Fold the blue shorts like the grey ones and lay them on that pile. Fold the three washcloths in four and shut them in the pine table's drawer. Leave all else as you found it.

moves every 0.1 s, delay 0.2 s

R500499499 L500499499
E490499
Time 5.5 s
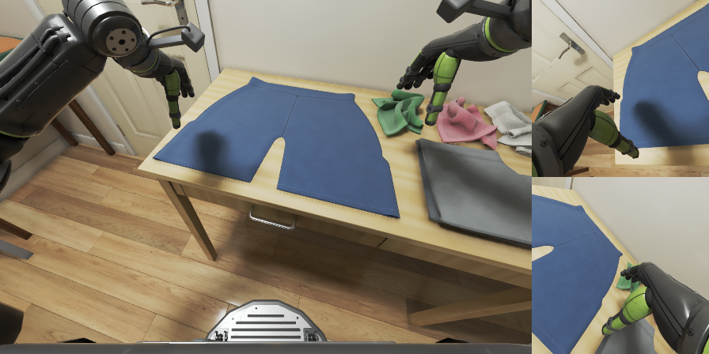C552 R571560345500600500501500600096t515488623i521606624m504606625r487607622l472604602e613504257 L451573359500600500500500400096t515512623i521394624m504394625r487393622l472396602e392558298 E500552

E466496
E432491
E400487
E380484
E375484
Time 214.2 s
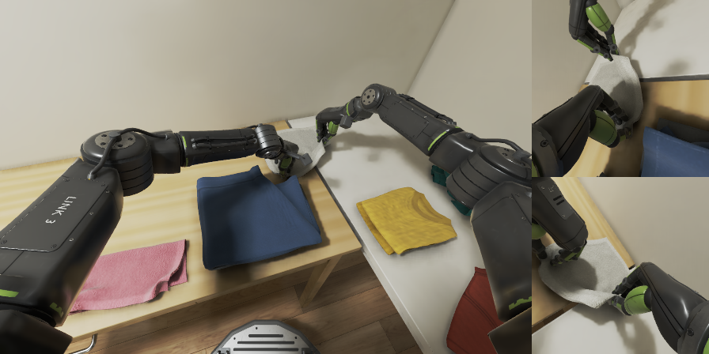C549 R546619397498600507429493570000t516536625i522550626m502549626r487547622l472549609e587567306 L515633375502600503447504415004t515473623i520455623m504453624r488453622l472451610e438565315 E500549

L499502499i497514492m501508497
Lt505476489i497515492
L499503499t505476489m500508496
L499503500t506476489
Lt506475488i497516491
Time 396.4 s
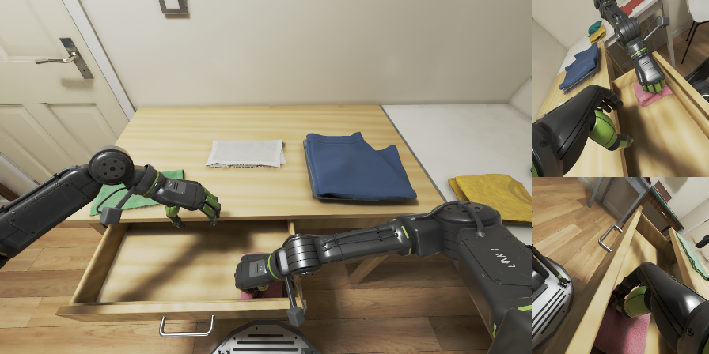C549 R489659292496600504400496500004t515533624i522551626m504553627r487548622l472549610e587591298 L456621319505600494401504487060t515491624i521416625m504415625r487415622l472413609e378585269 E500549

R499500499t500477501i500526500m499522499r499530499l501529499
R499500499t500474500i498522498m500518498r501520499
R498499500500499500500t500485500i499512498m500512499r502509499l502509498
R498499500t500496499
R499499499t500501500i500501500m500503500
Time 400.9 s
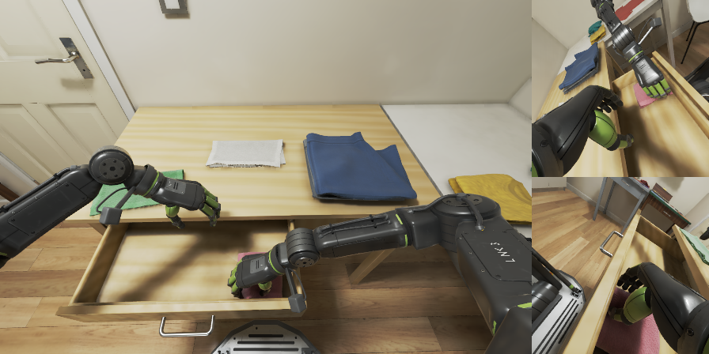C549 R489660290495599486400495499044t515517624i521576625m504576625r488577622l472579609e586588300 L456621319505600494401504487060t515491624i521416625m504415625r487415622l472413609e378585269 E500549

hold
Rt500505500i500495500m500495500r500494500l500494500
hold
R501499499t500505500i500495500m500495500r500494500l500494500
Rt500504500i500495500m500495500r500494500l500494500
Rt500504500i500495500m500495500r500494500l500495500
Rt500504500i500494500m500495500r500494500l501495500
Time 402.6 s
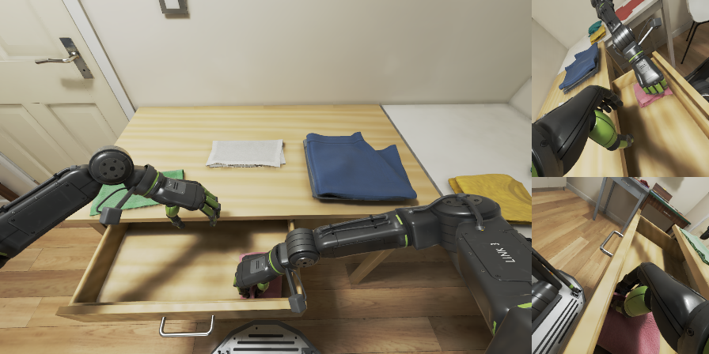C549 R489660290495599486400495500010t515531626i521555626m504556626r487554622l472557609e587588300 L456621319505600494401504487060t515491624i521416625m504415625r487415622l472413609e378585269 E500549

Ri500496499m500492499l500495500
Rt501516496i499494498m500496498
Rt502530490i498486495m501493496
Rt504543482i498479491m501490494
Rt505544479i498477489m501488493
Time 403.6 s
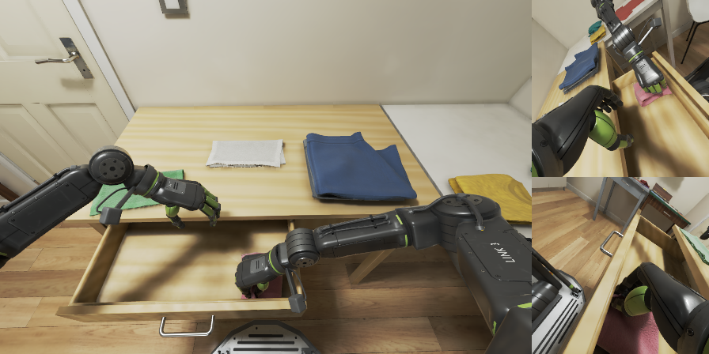C549 R489660290495599486400495499004t515533626i521551626m501553626r487549622l472549609e587588300 L456621319505600494401504487060t515491624i521416625m504415625r487415622l472413609e378585269 E500549

R502496500500500504500
R504495499500500506500
R504495499500500508500
R504495499500501509500
R503494500500501509500
R504494499500501508500
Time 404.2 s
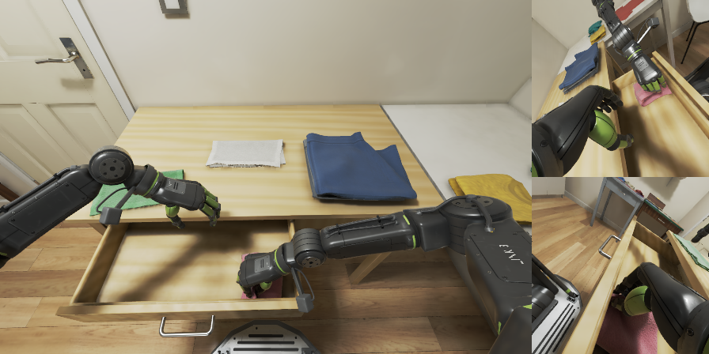C549 R490658290486598486401486499004t515533626i521552626m501553626r487549622l472549609e590587298 L456621319505600494401504487060t515491624i521416625m504415625r487415622l472413609e378585269 E500549

R504494500500501508500
R503495499500500509500e506491501
R503495501500501509500
R503496501500502507500
R503496500500501506500e512511485
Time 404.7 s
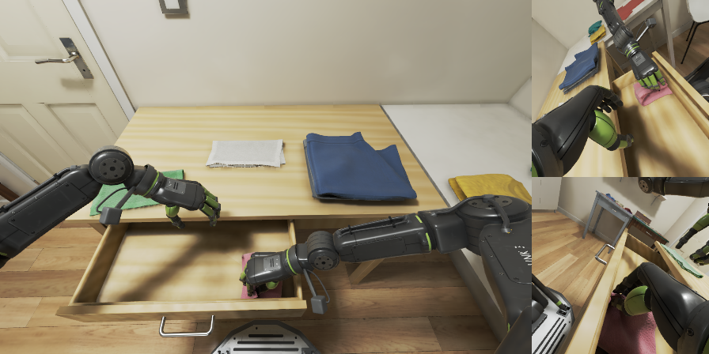C549 R490655290469594486405468500004t515534625i521553626m501553627r487549622l472549609e596584296 L455621319505600494401504487060t515491624i521416625m504415625r487415622l472413609e378585269 E500549

R503496499501500505500e510513484
R502496500501500504500e508513485
R501498499500500503500e505509490
Ri497475488e501504496
hold
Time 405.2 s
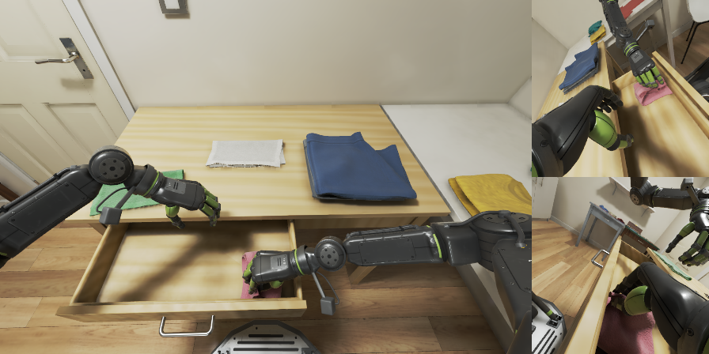C549 R491653290460591487409460502004t515534625i521553626m501553627r487549622l472549609e600589289 L455621319504600494401504487060t515491624i521416625m504415625r487415622l472413609e378585269 E500549

hold
Rt505540480i497476489
Rt503527489i498488495m503495496r499507501l498507502
Rt500499498i500511501m503513499r499518502l497520502
Rt500481499i500523500m501524499r499529501l499527501
Rt500475499i500526498m502520499r500526499l502525498
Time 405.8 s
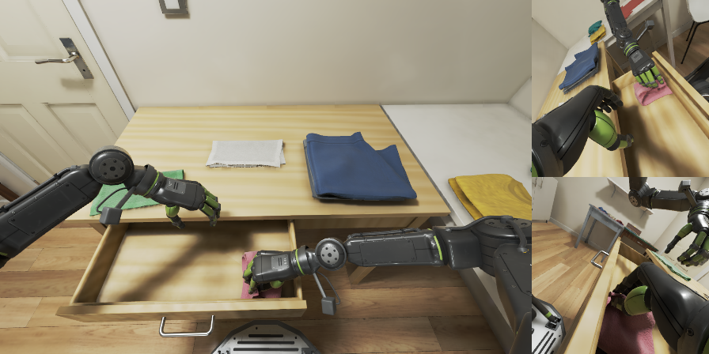C549 R491653290459590487409459502005t515534625i521553627m501554627r487550622l471551610e600589289 L455621319504600494401504487060t515491624i521416625m504415625r487415622l472413609e378585269 E500549

Rt500478500i500519498m502516499r502514498l503515498
Rt500492500i500508499r502506498l502507498
Rm500503500
Rr500501500l500501500
Rt500501500
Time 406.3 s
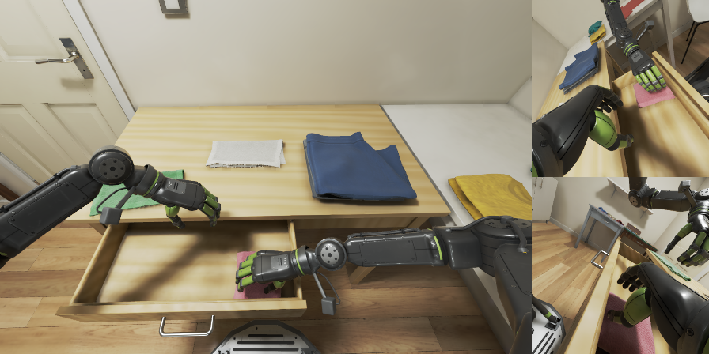C549 R491653290459590487409459502056t515511624i521582625m504581625r488581622l472583609e600590289 L455621319505600494401504487060t515491624i521416625m504415625r487415622l472413609e378585269 E500549

hold
hold
R500498499
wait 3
R500498499
hold
R500498499
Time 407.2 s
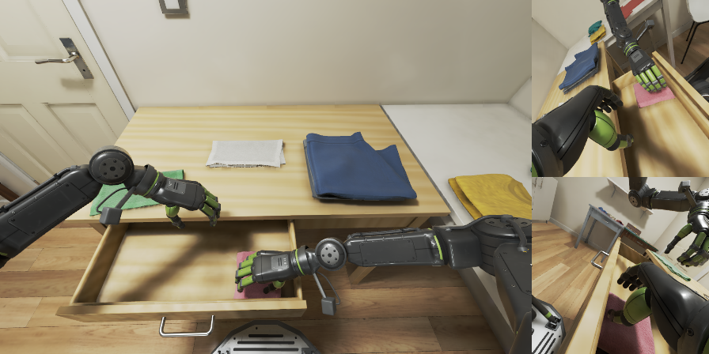C549 R491653290459590487409459502054t515512624i521582626m504581626r488582622l472584609e600589289 L455621319504600494401504487060t515491624i521416625m504415625r487415622l472413609e378585269 E500549

R500497499500500499500
R498496499
R492494497501500498500
R496493498501501495500
R501488501502501494500
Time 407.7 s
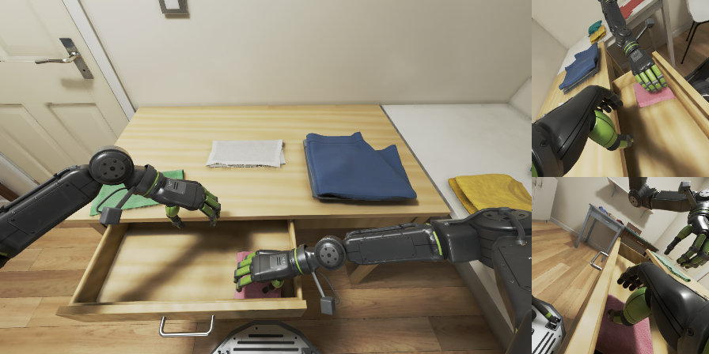C549 R489652290461591487408461502054t515512624i521582626m504581626r488582622l472584609e597583295 L455621319504600494401504487060t515491624i521416625m504415625r487415622l472413609e378585269 E500549

R502486504502502493500
R499484503502502492500
R498482502502501492500
R497481502502502492500
R497481504503504492500e467459503
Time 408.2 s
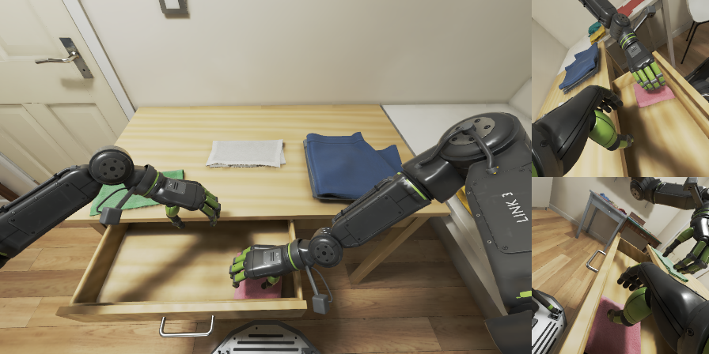C549 R489644291472596491404473503054t515512624i521582626m504581626r488582622l472584609e575551313 L456621319505600494401504487060t515491624i521416625m504415625r487415622l472413609e378585269 E500549

R496481506504505493500e471463499
R496480507503506493500e473461496
R496478508503505493500e471459492
R495477510503505493500e471458488
R495476511503505493500e473459484
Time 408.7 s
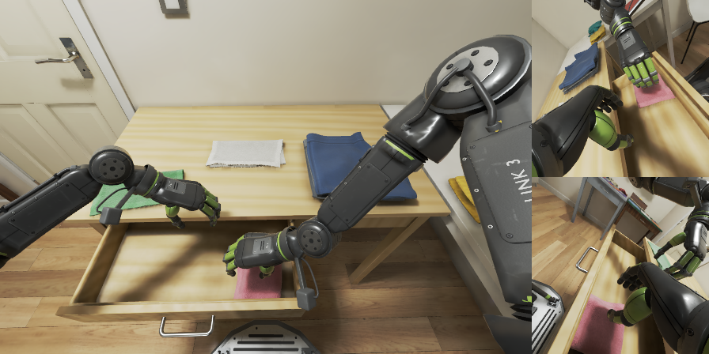C549 R488635295484599498402485511054t515512624i521582626m504581626r488582622l472584609e562533313 L456621319505600494401504487060t515491624i521416625m504415625r487415622l472413609e378585269 E500549

R495475512503505493500e475461480
R497483508502504495500e484474485
R499493502
hold
hold
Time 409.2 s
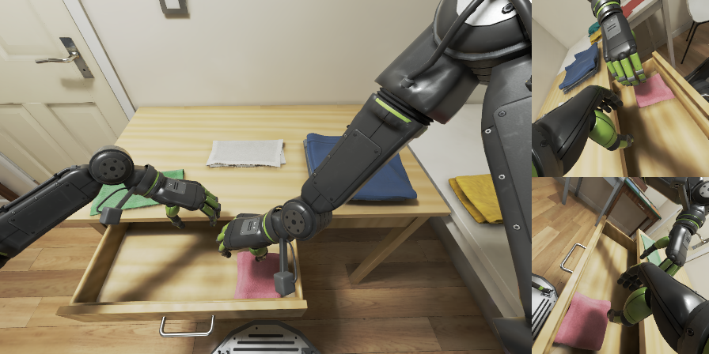C549 R486624301496600503402495518054t515512624i521582626m504581626r488582622l472584609e549513305 L456621319505600494401504487060t515491624i521416625m504415625r487415622l472413609e379585269 E500549

R504497503501499500500 L505498507500498500500
R508494506501498500500 L509496516500495500500
R513492509501498500500 L513495525500493500500
R516491511501497500500 L515495532500492500500e517503524
R517491513500497500500 L516495534500491501500
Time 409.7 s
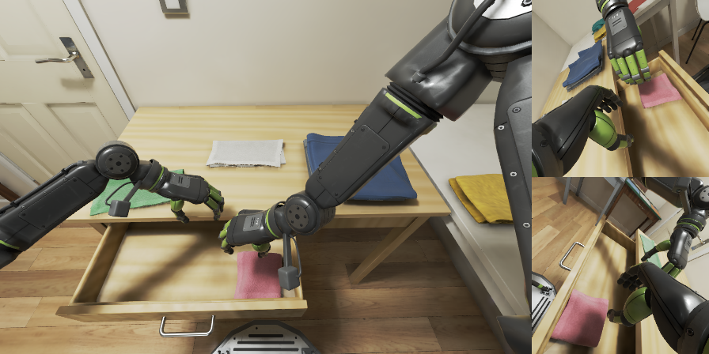C549 R488623303496600504401495516054t515512624i521582626m504581626r488582622l472584609e552512304 L458620324505600494402504482060t515491624i521416625m504415625r487415622l472413609e381586272 E500549

R516491514500497500500 L516496534500490501500
R516492513501497500500 L515497533501491500500
R515492512501497500500 L514498534501491500500
R515492513501497499500 L514498534501491500500
R515493514 L513498534501491500500
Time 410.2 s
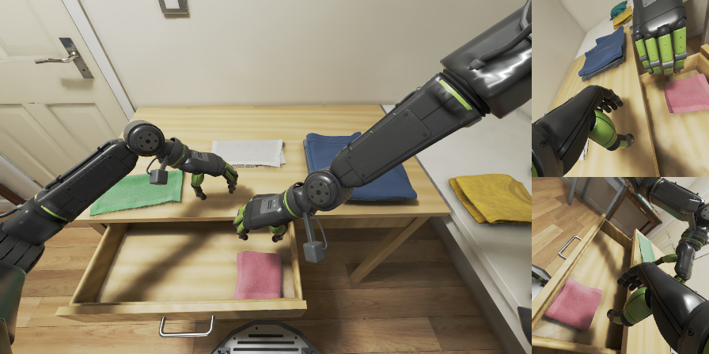C549 R496619310495600505401495511054t515512624i521582626m504581626r488582622l472584609e566512303 L466618343506600494406503466060t515491624i521416625m504415625r487415622l472413609e390588284 E500549

R514494513501498500500 L513499534501491500500
R514495513501497500500e529514498 L512500534501491500500
R515495514e530518497 L512502534500491500500
R515495515500498500500e529519496 L511504534500492501500
R514496513e528520496 L511506534501492501500
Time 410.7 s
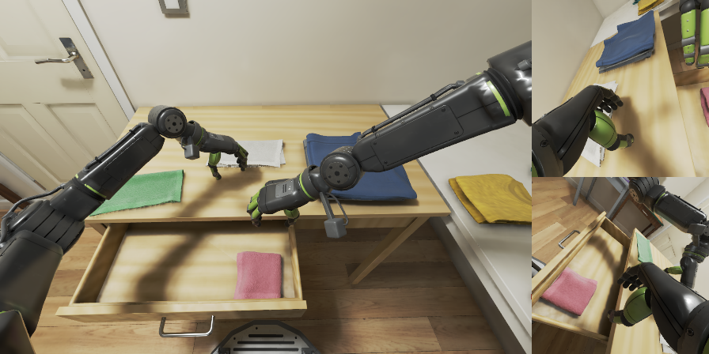C549 R504616318496600506400496506054t515512624i521582626m504581626r488582622l472584609e580516301 L472619362507600495413503450060t515491624i521416625m504415625r487415622l472413609e402588295 E500549

R513495514501498500500e526522496 L510506534501492500500
R513496514501498500500e524523496 L509509534501492500500
R513496514501498500500e521524496 L509510534501492500500
R511497513e517522497 L508510531501492500500
R510498512501499500500 L506510527501493500500
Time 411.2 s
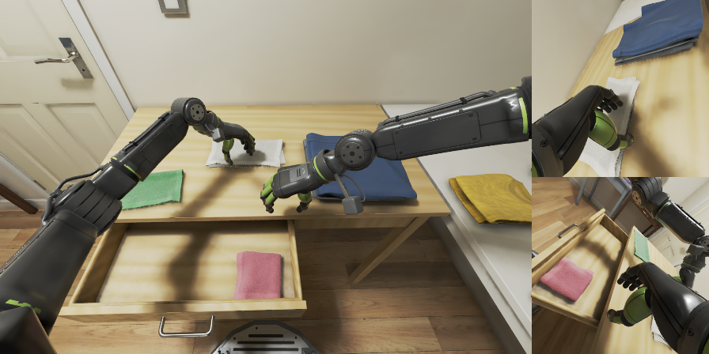C549 R511614326496600507400496502054t515512624i521582626m504581626r488582622l472584609e594526298 L478623382507600496422503438060t515491624i521416625m504415625r487415622l472413609e417585304 E500549

R507498509 L504508521501495500500
R505498506500499499500 L503505515501496500500
L501501507
hold
hold
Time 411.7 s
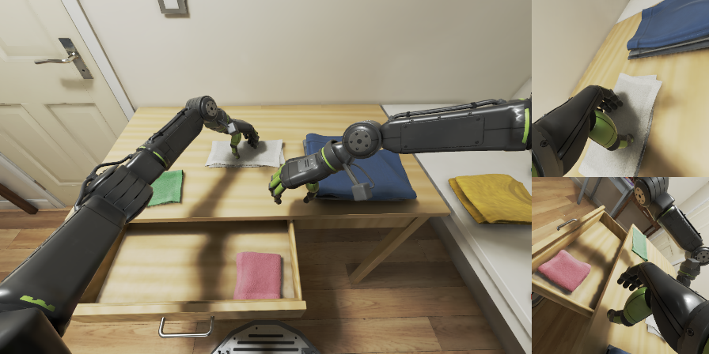C549 R515613331496600507400496501054t515512624i521582626m504581626r488582622l472584609e600534296 L481628394507600497429503430060t515491624i521416625m504415625r487415622l472413609e431581310 E500549

R499499499
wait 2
R499499499
R498499499
L499498499
hold
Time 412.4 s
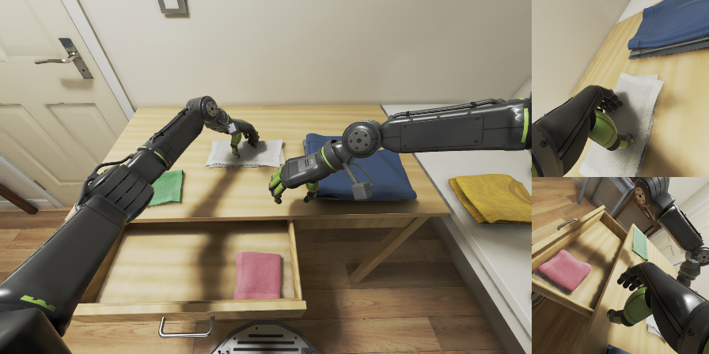C549 R515613332496600507400496500054t515512624i521582626m504581626r488582622l472584609e600534297 L481628394507600497429503430060t515491624i521416625m504415625r487415622l472413609e432581310 E500549

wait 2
L500500498
L500502498
L499504498
L499505498
L499505498
